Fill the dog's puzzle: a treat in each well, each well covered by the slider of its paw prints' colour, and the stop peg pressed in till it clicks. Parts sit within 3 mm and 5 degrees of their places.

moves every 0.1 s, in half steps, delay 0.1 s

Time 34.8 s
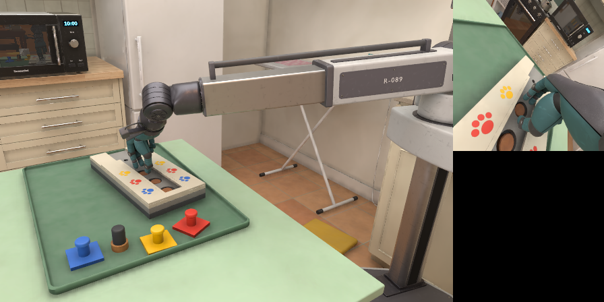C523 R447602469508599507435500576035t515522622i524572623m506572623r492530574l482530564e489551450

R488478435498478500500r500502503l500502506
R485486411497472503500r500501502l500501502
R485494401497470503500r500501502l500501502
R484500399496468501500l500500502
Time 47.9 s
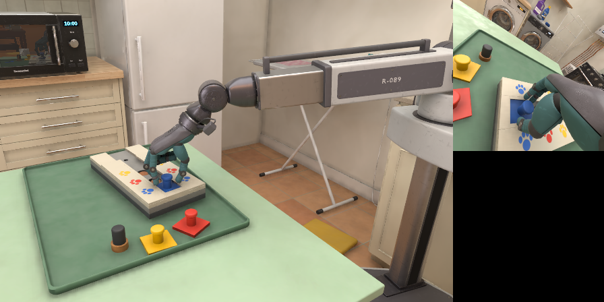C523 R468600446499600498401498486039t515520622i524574623m506575623r492530574l482531566e520548458

Rr500501502l500501502
Rt500501500l500501502
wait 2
R498486500t500499500i500501500m500501500
R502470498l500500501
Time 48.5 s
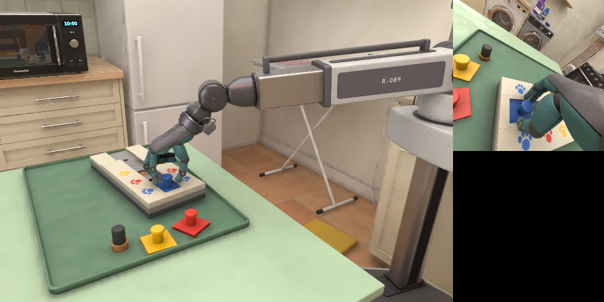C523 R468600446499600498401498486039t515521622i523574623m506575623r492531578l482532570e519548458

R512460479
R522458460502500500500
R530472450
R530490449
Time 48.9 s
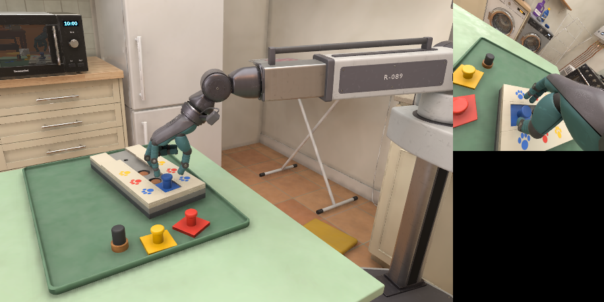C523 R470592442499600498401498486040t515520622i523575623m506575623r492531578l482532570e522542454

R524498458500500498500
R518500468
R523504462
R530510450502500500500
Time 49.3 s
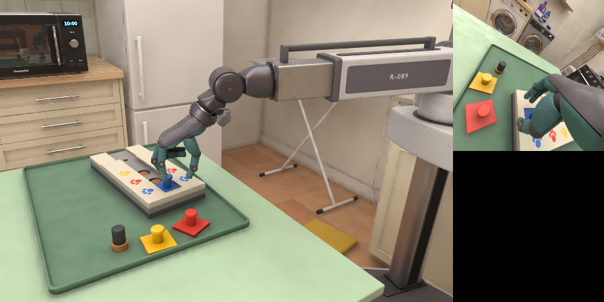C523 R476591433499600499401499486041t515520622i523575623m506575623r492531578l482532570e527540446

R533524446
R532534448
R523534462500500498500
R512526479
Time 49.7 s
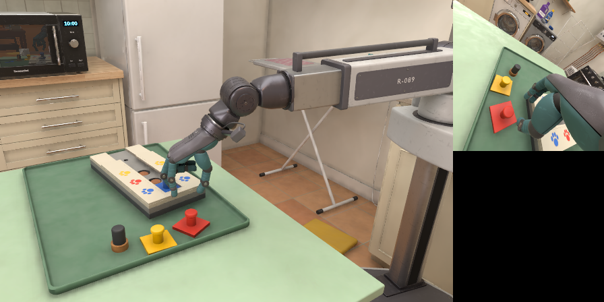C523 R483595421499600500401499486041t515520622i523575623m506575623r492531578l482532570e534544436

R504516491
hold
hold
R497518503
